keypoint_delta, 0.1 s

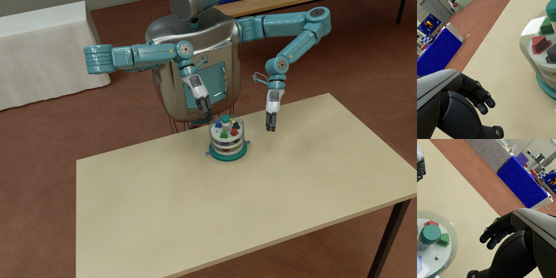R -95 724 1035, 0 100 0, 39 0 -92, 46, tips 15 16 124, 24 77 125, 6 78 125. L 158 830 1056, 0 100 0, 17 0 99, 29, tips 15 -24 124, 24 -69 125, 7 -69 125. Base. Camera 941, -7 64 77, 99 10 0

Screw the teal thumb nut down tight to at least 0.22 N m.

R494499498496500503505500497t500500500i500500500m500500500 L500500500502501504500501496t500500500i500500500m500500500 B500500500
